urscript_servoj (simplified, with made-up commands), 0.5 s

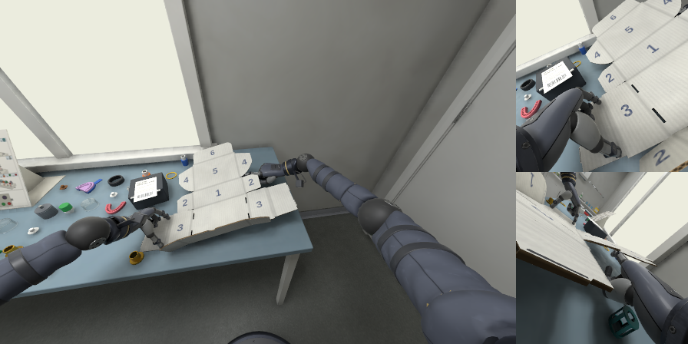R joints 62 22 -62 45 122 -59 -84, 670 -74 14, 13 41 -90, 16 89 43, 0, tips 30 83 87, 27 144 96, 5 41 64, -10 37 59, -21 38 55. L joints 27 72 -45 118 49 -46 59, 489 283 15, 3 -31 -95, -100 -6 -1, 64, tips 18 9 124, 16 -98 126, 6 -43 69, -10 -41 61, -22 -40 55. Torso joints 631. Base. Camera 130 -11 552, 76 -8 -65, -10 -99 0
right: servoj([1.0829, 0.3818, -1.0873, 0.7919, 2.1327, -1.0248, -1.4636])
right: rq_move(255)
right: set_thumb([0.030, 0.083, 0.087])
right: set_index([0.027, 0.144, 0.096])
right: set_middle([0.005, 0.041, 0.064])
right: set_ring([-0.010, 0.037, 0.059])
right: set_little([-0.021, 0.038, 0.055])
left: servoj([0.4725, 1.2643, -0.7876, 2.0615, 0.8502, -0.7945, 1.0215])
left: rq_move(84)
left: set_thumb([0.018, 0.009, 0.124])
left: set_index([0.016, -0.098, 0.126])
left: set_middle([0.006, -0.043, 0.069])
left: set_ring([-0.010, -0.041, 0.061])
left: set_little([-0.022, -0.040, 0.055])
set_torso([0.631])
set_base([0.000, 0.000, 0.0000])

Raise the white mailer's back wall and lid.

right: servoj([1.2304, 0.2861, -1.1484, 0.6783, 2.0875, -1.3593, -1.4945])
right: set_index([0.027, 0.142, 0.099])
right: set_ring([-0.010, 0.038, 0.059])
right: set_little([-0.021, 0.038, 0.056])
left: servoj([0.4437, 1.2379, -0.8097, 2.0342, 0.8063, -0.7730, 1.0298])
left: rq_move(122)
left: set_thumb([0.015, 0.004, 0.124])
left: set_index([0.015, -0.096, 0.126])
left: set_middle([0.006, -0.043, 0.072])
left: set_ring([-0.010, -0.041, 0.063])
left: set_little([-0.021, -0.040, 0.057])
set_torso([0.629])
